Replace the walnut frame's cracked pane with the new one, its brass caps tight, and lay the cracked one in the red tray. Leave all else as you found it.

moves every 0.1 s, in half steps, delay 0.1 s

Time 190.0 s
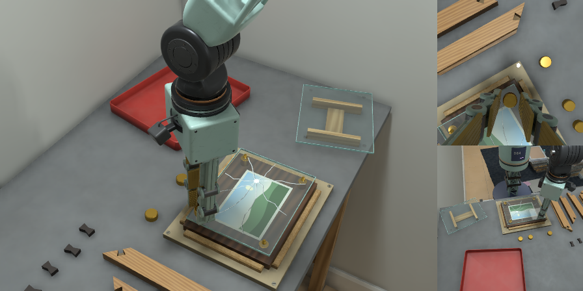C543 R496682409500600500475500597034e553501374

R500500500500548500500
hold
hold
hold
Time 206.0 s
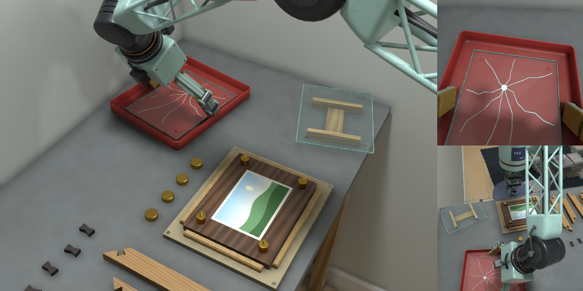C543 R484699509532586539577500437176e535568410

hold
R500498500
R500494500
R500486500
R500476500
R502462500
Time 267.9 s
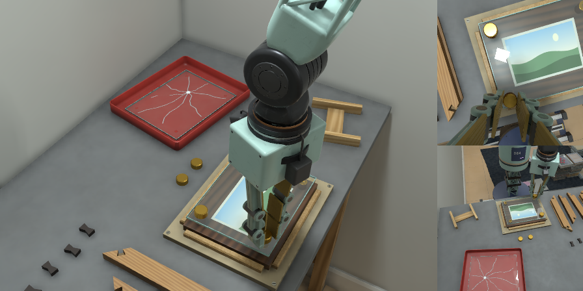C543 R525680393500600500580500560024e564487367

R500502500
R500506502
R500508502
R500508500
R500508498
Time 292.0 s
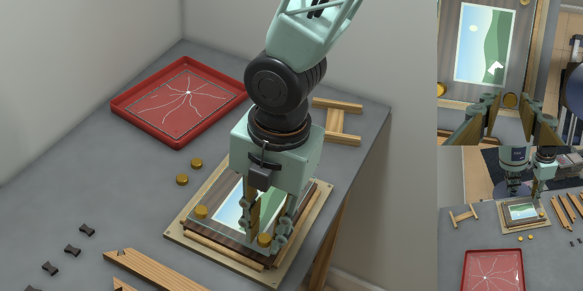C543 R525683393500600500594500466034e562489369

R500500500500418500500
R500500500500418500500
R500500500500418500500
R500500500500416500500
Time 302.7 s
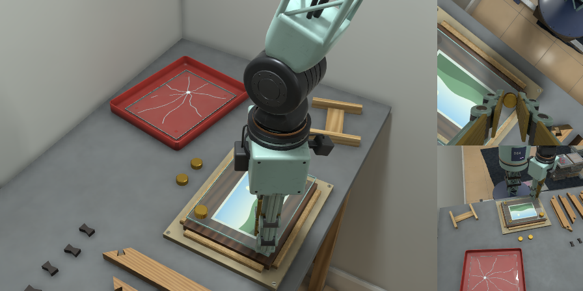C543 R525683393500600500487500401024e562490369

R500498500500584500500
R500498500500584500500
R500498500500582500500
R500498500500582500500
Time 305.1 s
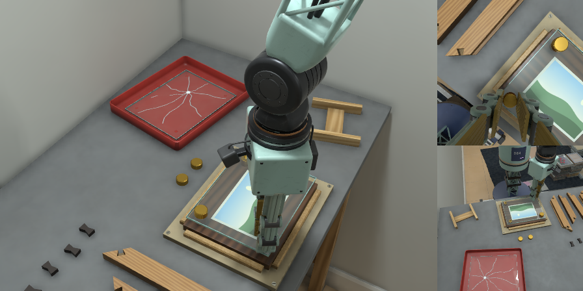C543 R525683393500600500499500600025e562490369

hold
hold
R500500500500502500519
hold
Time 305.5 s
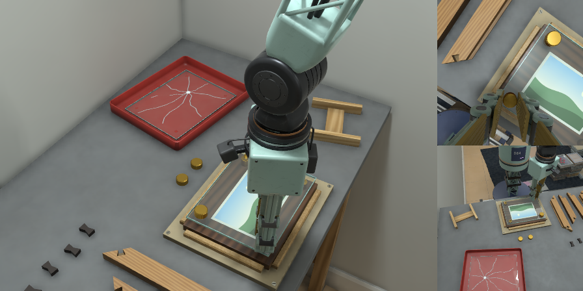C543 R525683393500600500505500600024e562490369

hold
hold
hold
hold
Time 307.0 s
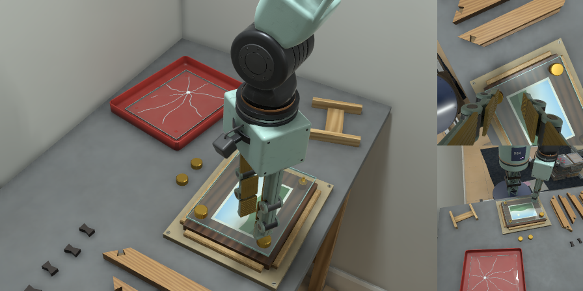C543 R518676401500600500442500582044e564489370

R445500568500424500500
R443502568500424502500
R443502568502424502500
R443502570502422502500
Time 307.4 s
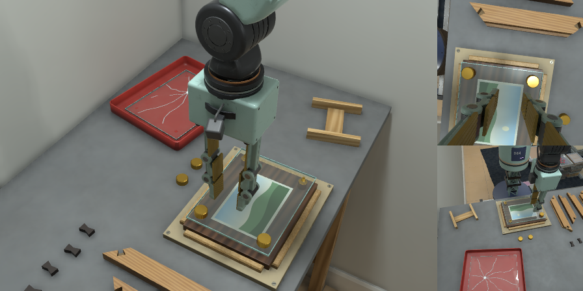C543 R508676414501600499410502544044e561494376

R443502570502422504500
R443504570502422504500
R447512564504420504500
R452524557504420504500
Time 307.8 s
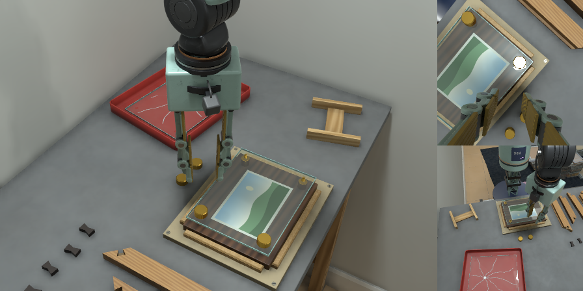C543 R494677431501600498402501479044e555506385

R462538545502420504500
R471548534502424502500
R480548523504436502500
R487538515504452504500
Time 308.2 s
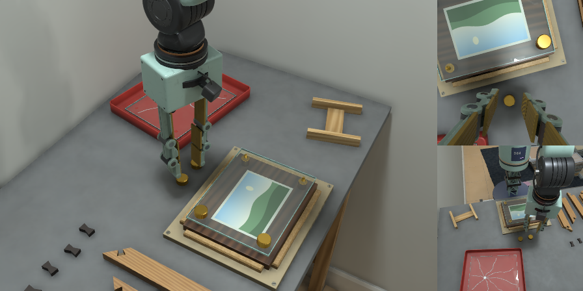C543 R488684439502600498425500434044e551514390

R495522508504474504500
R498510504502490502500
R498502500502496502500
hold
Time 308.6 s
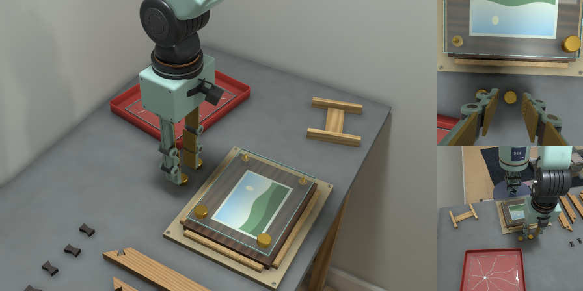C543 R486689441501600499443500418044e549518392

hold
hold
R502504500
R502508500
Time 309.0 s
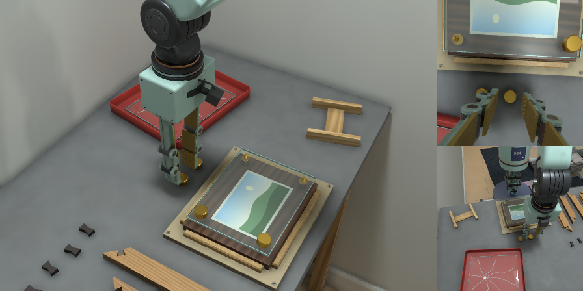C543 R486689441500600500444500417044e549518392

R500516500
R500522500
R500522500
R500520500
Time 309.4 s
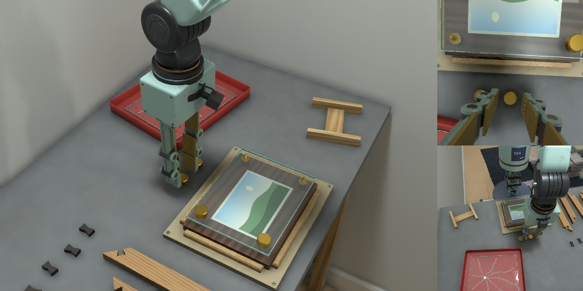C543 R486693441500600500443500418044e548521393

R500512500
R500506500500500500460
R500500500500500500460
R498500500500500500460
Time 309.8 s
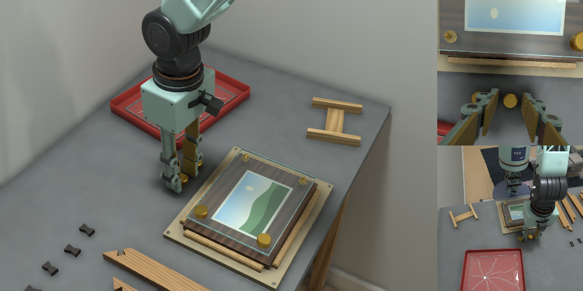C543 R486695441500600500443500418044e547522393

R500500500500500500460
R500500500
hold
hold
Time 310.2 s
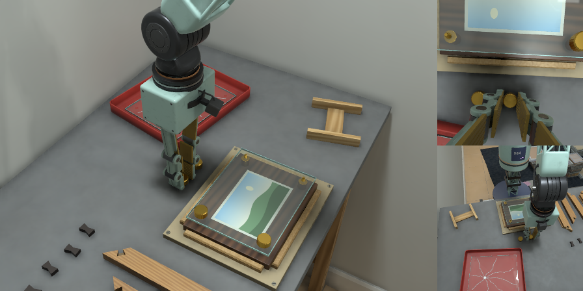C543 R486695441500600500443500418024e547522393

hold
R500498500500496500500
R500496500500490500500
R500490500500474500500
R500482500500456500500
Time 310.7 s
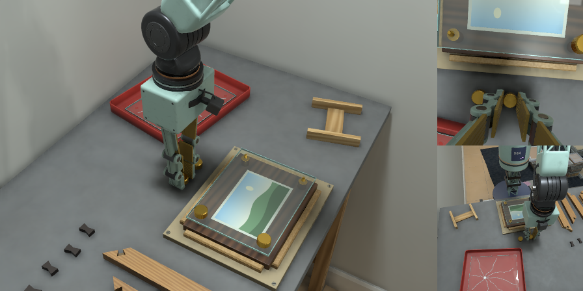C543 R486694441500600500452500412024e547522393

R502472500500438500500
R506464502500426500500
R512462503500422500500
R516460503498422500500
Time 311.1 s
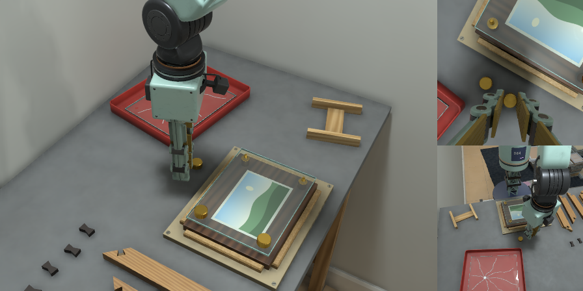C543 R487687441500600501502501400024e550516391

R518458503498422498500
R520460505498422498500
R526466506500422498500
R533472509500422500500
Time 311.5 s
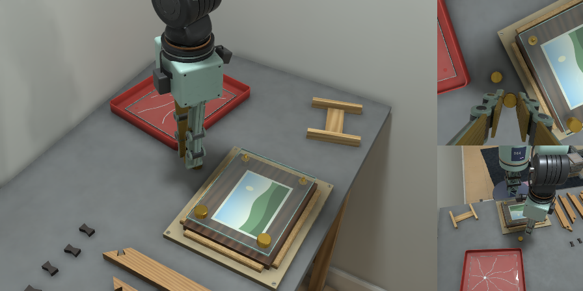C543 R491679442500600500557500418024e555510390

R541484509500422500500
R549490512498424498500
R553498512498426498500
R555500514498424498500
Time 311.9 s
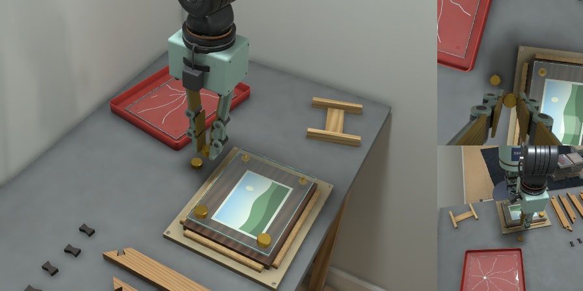C543 R501677445500600500592500462024e561505392

R557500514500424498500
R555500514500424498500
R555504512500428498500
R547508510500438498500
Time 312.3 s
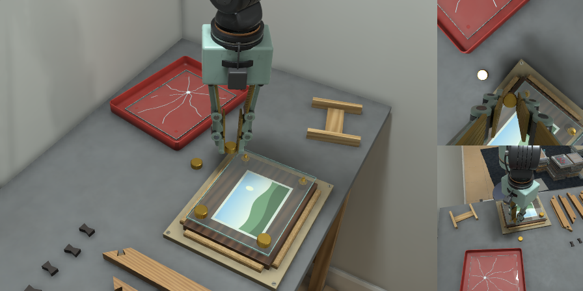C543 R513677447500600500599500517024e568502394

R536510507500452498500
R522510506500472498500
R510510503500488498500
R502506500
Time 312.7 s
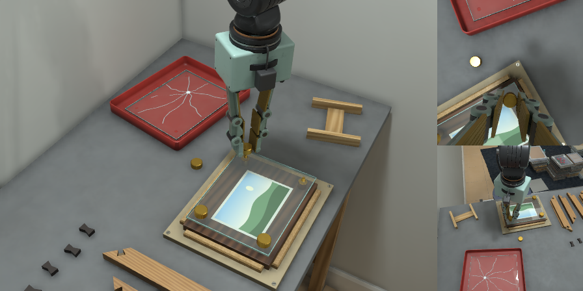C543 R519679449500600500592500540024e570502396

R498502500500498500500
hold
hold
hold
R500504500
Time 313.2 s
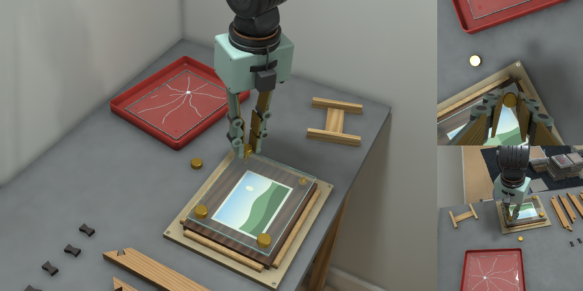C543 R519680449500600500591500541024e569502397

R498508500
R498510502
R500508500
R502506500
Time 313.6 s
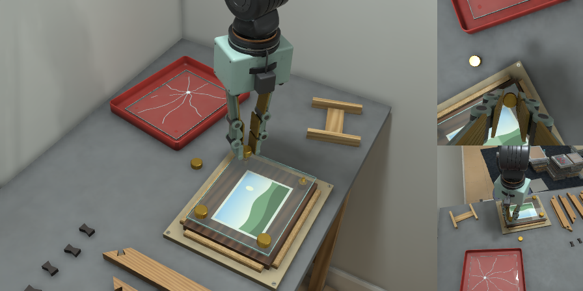C543 R518681449501600500591500541024e569504397

R500506500
R500504500
R500502500
hold
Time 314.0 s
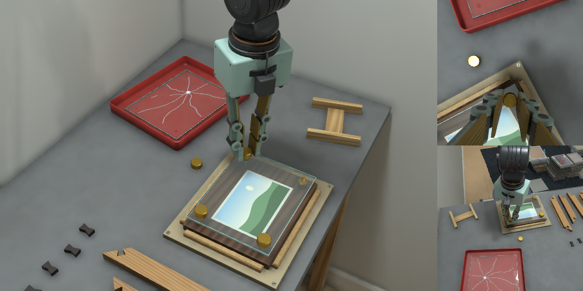C543 R518682449500600500591500541024e568504398

hold
R500502500500534500500
R500502498500568500500
R500502498500584500500
R500502498500584500500
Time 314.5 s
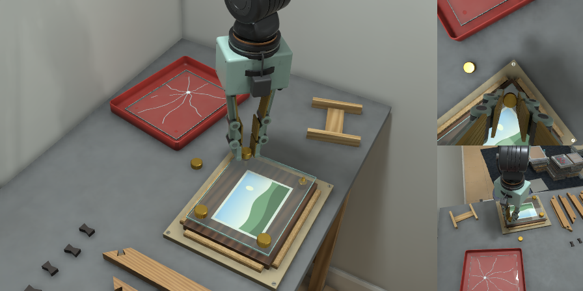C543 R518682449500600500599500510024e569504397

R500502500500584500500
R500502500500584500500
R500502500500582500500
R500502498500582500500
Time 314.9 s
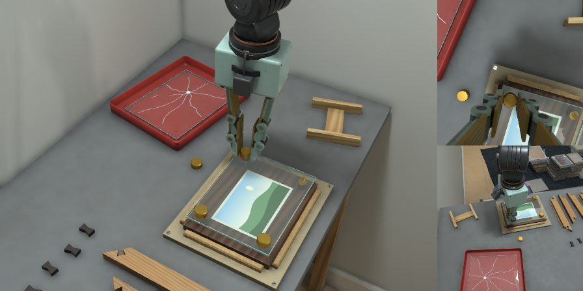C543 R519682449500600500587500450024e568504397

R500502498500584500500
R500502500500584500500
R500502500500584500500
R500502500500584500500
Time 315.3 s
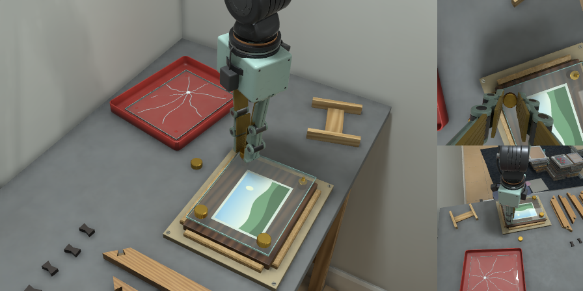C543 R519682449500600500541500409024e568504397

R500502500500582500500
R500502500500582500500
R500502500500584500500
R500502500500584500500
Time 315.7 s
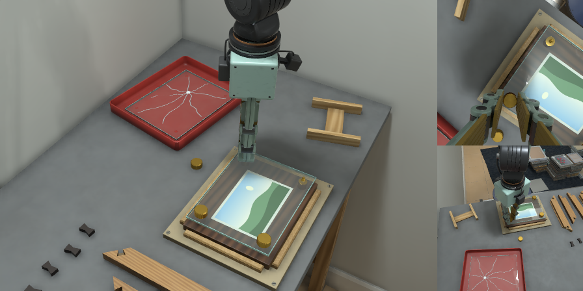C543 R519682449500600500488500401024e568504397

R500502500500582500500
R500502500500582500500
R500502500500582500500
R500502500500582500500
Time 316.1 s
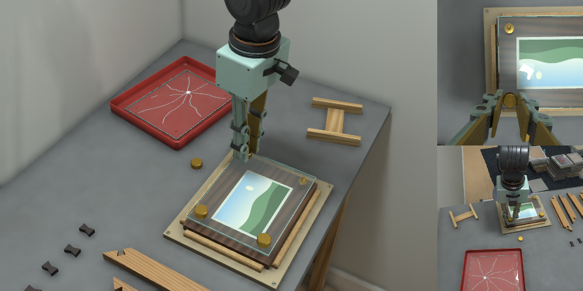C543 R519682449500600500432500426024e568504398

R500502500500584500500
R500502500500584500500
R500502500500582500500
R500502500500582500500
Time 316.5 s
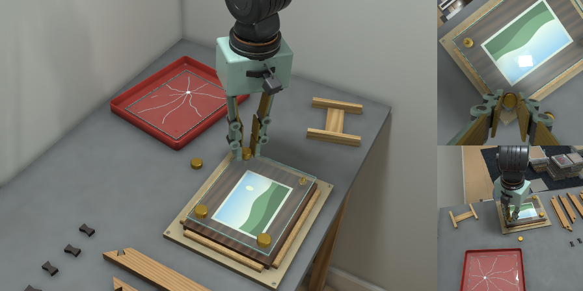C543 R518682449500600500401500488024e569504398

R500502500500582500500
R500502500500584500500
R500502500500582500500
R500502500500582500500
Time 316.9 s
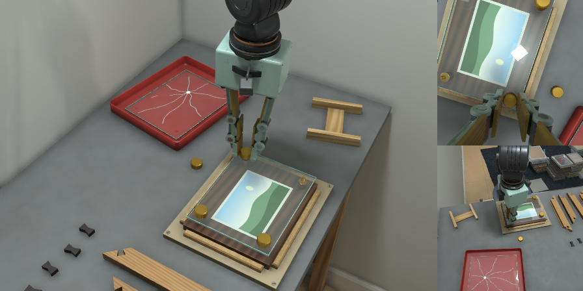C543 R518682449500600500412500548024e569504397

R500502500500582500500
R500502500500584500500
R500502500500584500500
R500502500500582500500
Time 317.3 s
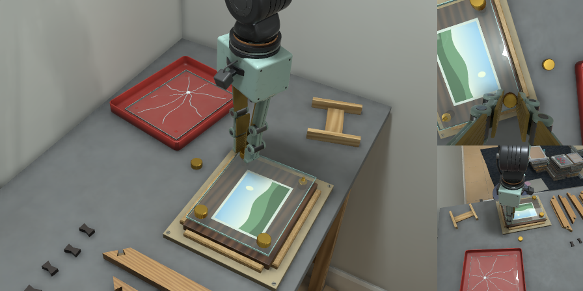C543 R518682449500600500456500590024e568504397

R500502500500582500500
R500502500500578500510
R500502500500548500509
R500502500500516500500
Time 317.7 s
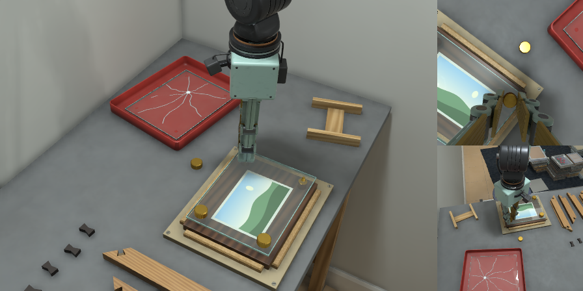C543 R518682449500600500513500599024e568504397

hold
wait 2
R500500500
hold
hold
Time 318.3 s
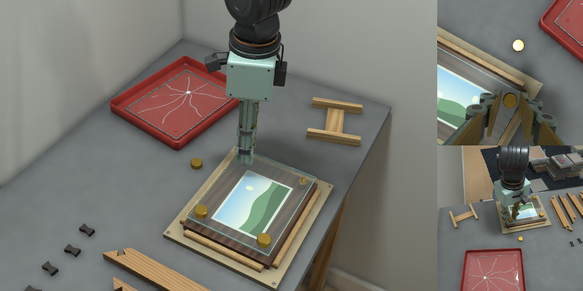C543 R518683449500600500515500599034e568504398

R500500500500466500500
R500500500500432500500
R500500500500418500500
R500500500500416500500
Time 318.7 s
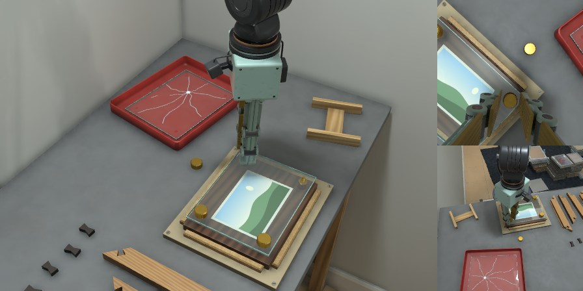C543 R518683449500600500475500597033e568504398

R500500500500416500500
R500500500500418500500
R500500500500418500500
R500500500500416500500
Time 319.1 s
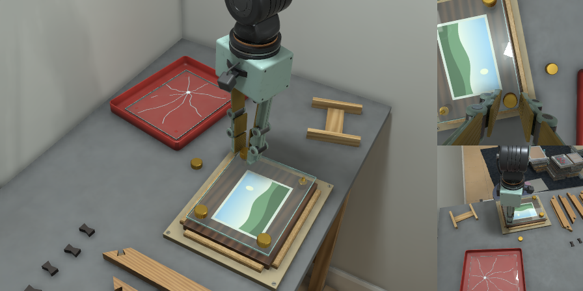C543 R519683449500600500423500564033e568504398

R500500500500416500500
R500500500500418500500
R500500500500418500500
R500500500500418500500
